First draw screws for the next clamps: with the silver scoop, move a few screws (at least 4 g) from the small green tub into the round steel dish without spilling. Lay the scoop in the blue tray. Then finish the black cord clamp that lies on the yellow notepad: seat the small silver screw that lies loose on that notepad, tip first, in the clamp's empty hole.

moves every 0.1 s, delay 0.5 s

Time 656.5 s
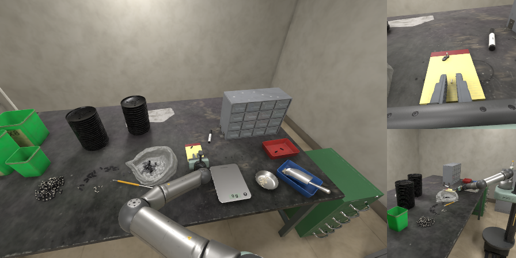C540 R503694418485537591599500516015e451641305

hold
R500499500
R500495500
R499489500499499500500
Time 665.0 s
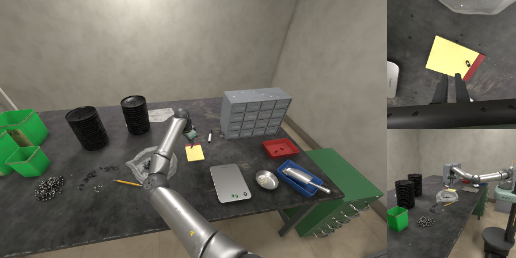C540 R497672421520597515438500579012e466635326

hold
hold
hold
hold
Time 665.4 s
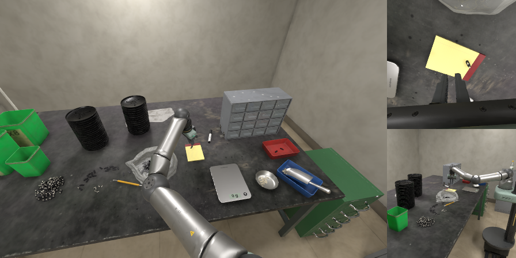C540 R497672421520597515438500579012e466635326

done
